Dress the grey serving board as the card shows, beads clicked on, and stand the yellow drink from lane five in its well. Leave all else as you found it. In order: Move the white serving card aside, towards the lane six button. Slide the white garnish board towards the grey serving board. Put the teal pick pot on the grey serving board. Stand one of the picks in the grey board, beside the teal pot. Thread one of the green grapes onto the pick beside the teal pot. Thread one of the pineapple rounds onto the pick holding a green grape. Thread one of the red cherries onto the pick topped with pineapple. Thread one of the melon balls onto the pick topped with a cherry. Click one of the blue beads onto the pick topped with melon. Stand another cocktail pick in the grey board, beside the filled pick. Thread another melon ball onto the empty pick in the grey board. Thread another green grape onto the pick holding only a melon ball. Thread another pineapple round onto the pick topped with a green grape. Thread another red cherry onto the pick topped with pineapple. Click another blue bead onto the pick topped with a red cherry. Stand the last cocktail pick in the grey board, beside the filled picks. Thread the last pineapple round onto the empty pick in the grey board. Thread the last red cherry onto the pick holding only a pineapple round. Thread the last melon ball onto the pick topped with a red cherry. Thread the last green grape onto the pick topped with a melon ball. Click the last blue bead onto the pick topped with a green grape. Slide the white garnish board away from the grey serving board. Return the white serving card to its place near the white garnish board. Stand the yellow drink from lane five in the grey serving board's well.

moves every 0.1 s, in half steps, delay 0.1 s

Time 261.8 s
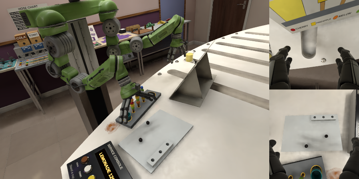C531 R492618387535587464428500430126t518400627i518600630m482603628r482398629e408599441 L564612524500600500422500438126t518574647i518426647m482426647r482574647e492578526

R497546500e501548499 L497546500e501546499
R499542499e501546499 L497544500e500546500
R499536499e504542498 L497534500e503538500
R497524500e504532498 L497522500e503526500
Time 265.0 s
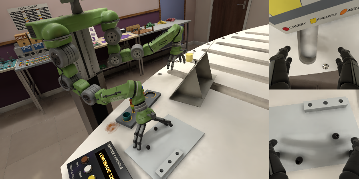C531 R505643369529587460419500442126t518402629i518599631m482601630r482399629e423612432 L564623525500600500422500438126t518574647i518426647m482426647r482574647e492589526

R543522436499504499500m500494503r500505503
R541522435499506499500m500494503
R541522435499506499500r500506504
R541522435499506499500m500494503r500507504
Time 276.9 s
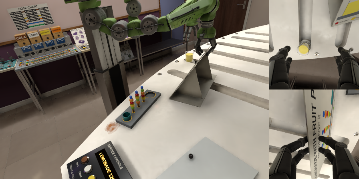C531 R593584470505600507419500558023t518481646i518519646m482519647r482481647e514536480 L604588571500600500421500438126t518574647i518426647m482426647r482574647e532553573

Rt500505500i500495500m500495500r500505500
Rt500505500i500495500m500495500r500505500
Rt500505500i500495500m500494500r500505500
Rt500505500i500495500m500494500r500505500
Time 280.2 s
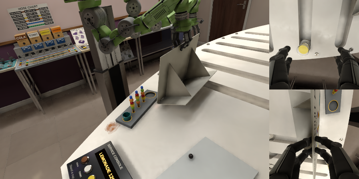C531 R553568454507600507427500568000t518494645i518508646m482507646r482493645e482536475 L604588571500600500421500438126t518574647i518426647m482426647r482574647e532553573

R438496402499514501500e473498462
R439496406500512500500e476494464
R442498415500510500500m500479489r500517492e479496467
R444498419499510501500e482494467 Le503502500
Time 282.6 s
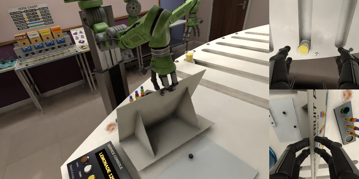C531 R520581373507600506449498586000t518494646i518508646m482506646r482492646e475536433 L604588570500600500421500438126t518574647i518426647m482426647r482574647e532553573

R518518468m500481490r500520490
R511512483
hold
hold
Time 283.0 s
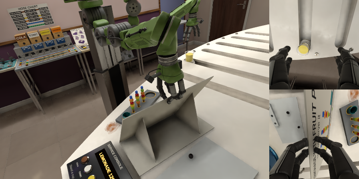C531 R524584366507600506450498586000t519492646i518508645m482506646r482491647e478533427 L604588571500600500421500438126t518574647i518426647m482426647r482574647e532553573

hold
R499500501t500507497i500490496m500490496r500511495 L499502504t500494500i500506500m500506500r500494500
R500498500t501500500i500499500m500499500r500501500 L499506507500502500500t500489500i500511500m500511500r500489500
Rt500499500i500501500m500501500r500499500 L500510508500504500500t500488500i500512500m500512500r500488500
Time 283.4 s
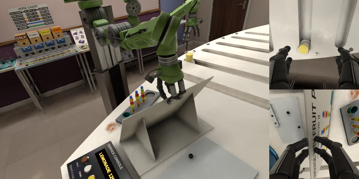C531 R523584366507600506450498586001t519492647i518508645m482506646r482490647e478534427 L604588571500600500421500438125t518571647i518430647m482430647r482570647e532554574

Rt500499500i500502500m500502500r500499500 L501510511500504500500t500491500i500510500m500510500r500490500
Rt499498500i500502500m500502500r500498500 L501512511500504500500t500494500i500504500m500504500r500496500
Rt500498500i500503500m500503500r500498500 L499514513500506500500t500501500
Rt500491499i500510500m500510500r500492499 L501516514500506500500t500499501i500510501m500510501r500490501
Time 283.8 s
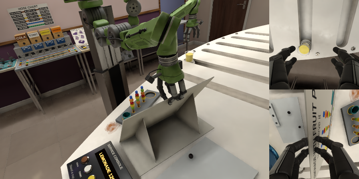C531 R524584366508600505449500586006t518489647i518511646m482509646r482488648e478534428 L605591573500600500419500441102t518559647i518440647m482440647r482560647e532556574

Rt500486499i500515500m500515500r500488499 L501518517500506500500t500502500i500502500m500502500r500498500
R497498503t500483500i500518501m500519501r500484500 L501518517500506500500t500499500i500503500m500503500r500497500
Rt500483500i500519501m500519501r500482500 L502520518500508500500t500491500i500510500m500510500r500490500
Rt500486500i500516501m500516500r500484500 L501522520500508500500t500498499i500497499m500497499r500503499
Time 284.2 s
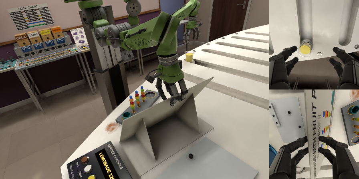C531 R524584366508600505449500586037t519474647i518526646m482524647r482475647e478534428 L605595576500600500417500445099t518560647i518445647m482445647r482555647e533559575

R497496503i500509500m500511500 L501524520499508499500
L501524520499508499500
L502524521500508500500
L502524521501508499500i500499500m500499500r500501500
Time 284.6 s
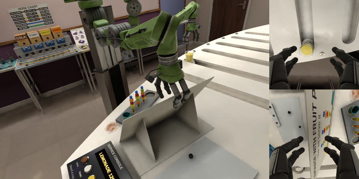C531 R524584366508600505449500586059t519463646i518538647m482537647r482463647e478534428 L606599579500600499414500449099t518557646i518443647m482443647r482557647e533563577

R497496503 L502524521501508499500
R497494503 L501524520500508500500
R497488503 L501524520500508500500
R499472501 L502524518500508500500
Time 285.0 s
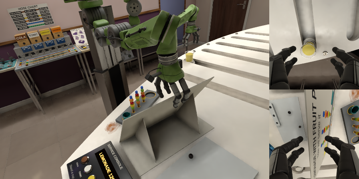C531 R524583366508600505449500586060t519462646i518538647m482538647r482462647e478533428 L607605584500600500411500455100t518558646i518442646m482442646r482558646e534568578

R497456503 L501522517500508500500
R484448523497500497500 L499522516500506500500
R467454548496500496500 L501522514501504499500
R444472568494500492500 L501520514501504499500
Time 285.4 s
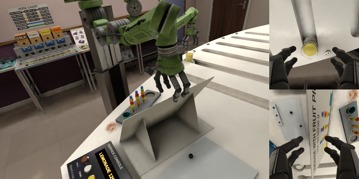C531 R523576367509600504449501586060t519462646i518538647m482538647r482462647e477531429 L607609587499600500409499459100t518558646i518442646m482442646r482558646e535571579

R425490570495500490500 L501518517499506499500
R406506552497500492500 L499520516
R397510530498500496500 L499518513500504500500
R392516512500500497500 L500518508501504499500
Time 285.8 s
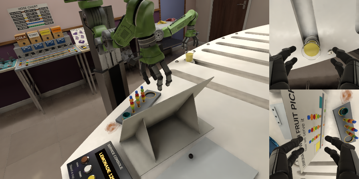C531 R507573380516599498450510586060t519462646i518538647m482538647r482462647e462543444 L608615590500600499408499462100t518558646i518442646m482442646r482558646e535575580

R391518504500500497500 L502516507501504499500
R390518502498500496500 L500516508
R390516505498500496500 L500514508500502500500
R397514506498498496500 L498512509500504500500
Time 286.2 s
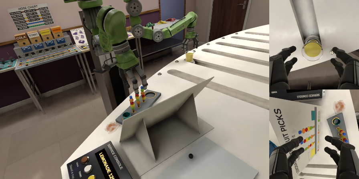C531 R488576381519598496451513586060t519462646i518538647m482538647r482462647e452546449 L609618591500600500407500464100t518558646i518442646m482442646r482558646e535576581

R408512506e461518516 L498508509
R429510503499500499500e472520507 L499506507
R452508502 L500506503
R476502500500500500500 L501502501
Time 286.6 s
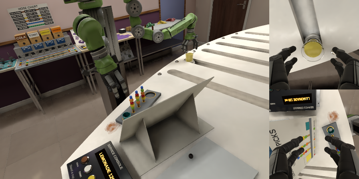C531 R469579382522597494451516586060t519462646i518538647m482538647r482462647e443551454 L609620593500600500406500466100t518558646i518442646m482442646r482558646e536579581

hold
hold
hold
hold
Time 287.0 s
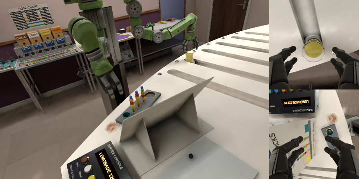C531 R467579381522597495451516586060t519462646i518538647m482538647r482462647e443551454 L609620593500600500406500466100t518558646i518442646m482442646r482558646e536579581

hold
R497500503 L496498502
R499500504 L496498502
L497498503
hold
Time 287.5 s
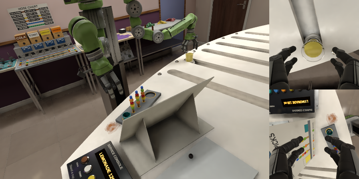C531 R467579382522598495451515586060t519462646i518538647m482538647r482462647e443551454 L609620593500600500406500466100t518558646i518442646m482442646r482558646e535579581

hold
hold
L499514504t500494500i500505500m500505500r500495500
L502530507
L500544506i500505500m500505500r500495500
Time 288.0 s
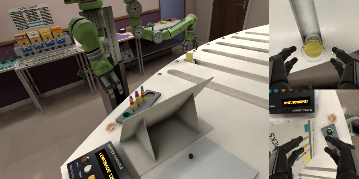C531 R467579382522598495451515586060t519462646i518538647m482538647r482462647e443551454 L609623594500600500406500466093t518554646i518445646m482445646r482555646e535580582

L500546503i500505500m500505500r500495500
L499542501
L499530501t500499500
L497516500t500501500i500503500m500503500r500497500
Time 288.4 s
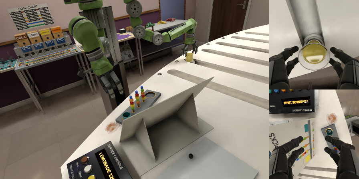C531 R467579382522598495451515586060t519462646i518538647m482538647r482462647e443551454 L609631594499600500406499466087t518552646i518449646m482449646r482551646e535583582

L497506500t500495500i500511500m500511500r500489500
Lt500499500i500502500m500502500r500498500
Lt500498500i500498500m500498500r500502500
Lt500499500i500503500m500503500r500497500
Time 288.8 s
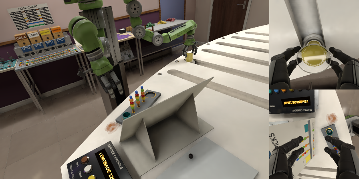C531 R467579382522598495451515586060t519462646i518538647m482538647r482462647e443551454 L609633594500600500406500466079t518550646i518455646m482455646r482545646e534584581

Lt500493500i500508500m500508500r500492500
L499500501499502499500t500487500i500512500m500512500r500488500
Lt500488500i500505500m500505500r500495500
Lt500495500i500505500m500505500r500495500
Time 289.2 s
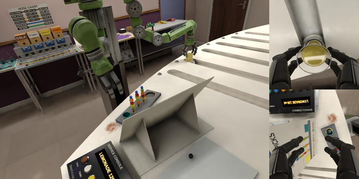C531 R467579382522598495451515586060t519462646i518538647m482538647r482462647e443551454 L609633594500600500406500467063t518541646i518462647m482462647r482538647e534584582

Li500501500m500501500r500499500
Lt500495500i500510499m500510499r500490499
Lt500488498i500519496m500519496r500481496
L497496500t500483497i500525494m500525494r500475494
L497482500t500486497i500521495m500521495r500479495
L497462500t500491498i500516497m500515497r500484497
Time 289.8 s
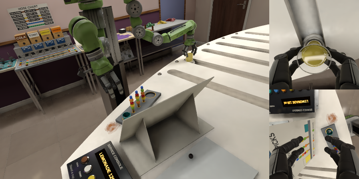C531 R467579382521598495451515586060t519462646i518538647m482538647r482462647e443551454 L609633594500600500406500467054t519535646i518465646m482466646r482534646e534584582

L497442497t500495499i500511498m500510498r500489498
L492434490t500494500
L476448464501506501500t500495500i500508499m500508499r500492499
L457470437501512501500i500507499m500507499r500493499
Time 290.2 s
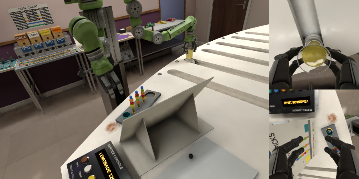C531 R467579382521598495451515586060t519462646i518538647m482538647r482462647e443551454 L608623593501600500406501467054t519536646i518466646m482466646r482535646e534580581

L444488416499516501500t500496499i500507499m500506499
L439494409499518501500i500506499r500494499
L438498405499518501500
L438500405499518501500i500508499m500507499r500493499
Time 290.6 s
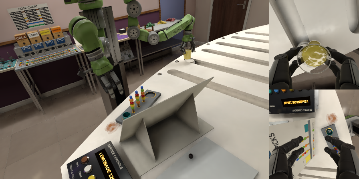C531 R467579382521598495451515586060t519462646i518538647m482538647r482462647e443551454 L597619575501600500402501478055t519536646i518465646m482465646r482535646e521580574

L438500405499518501500t500494500i500509499m500509499r500491499
L438500405499518501500i500510499m500510499r500490499
L438500405499518501500
L436500407499518501500i500509499m500509499r500491499
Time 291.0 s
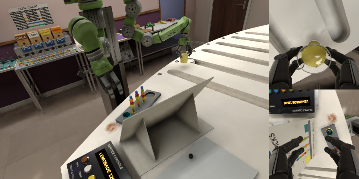C531 R467579382521598495451515586060t519462646i518538647m482538647r482462647e443551454 L586620558501600501401501489055t519536647i518465647m482465647r482535646e513580571

L436500407499518501500t500496499i500508499m500507499r500493499
L435500408499518501500t500497499i500506499m500506499r500494499
L435500408499516501500i500505499m500505499r500495499
L434500410499516501500r500496499
